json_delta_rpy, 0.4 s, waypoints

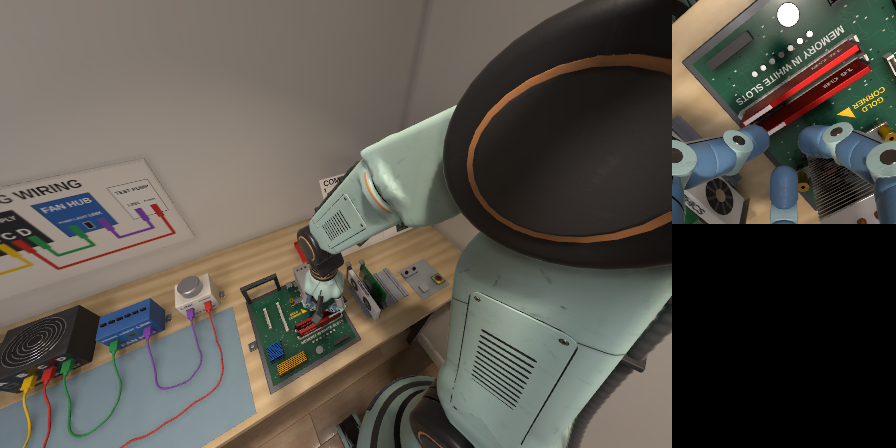R 298 69 133, 0 2 -100, 91 42 1, 21, tips 0 -19 147, 16 10 146, -16 9 146. Base. Camera 43 172 697, 63 -33 -70, -47 -88 0

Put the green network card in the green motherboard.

{"arm": {"position": {"x": 7.9, "y": -106.0, "z": -15.7}, "rotation": {"roll": -1.2, "pitch": -0.4, "yaw": 36.5}, "thumb": {"thumb_x": 0.0, "thumb_y": -0.2, "thumb_z": 0.6}, "index": {"index_x": 1.0, "index_y": -0.4, "index_z": 0.2}, "middle": {"middle_x": -0.6, "middle_y": 0.7, "middle_z": 0.5}}, "base": {"forward": 0.1, "left": 0.1, "turn_left": 0.0}}
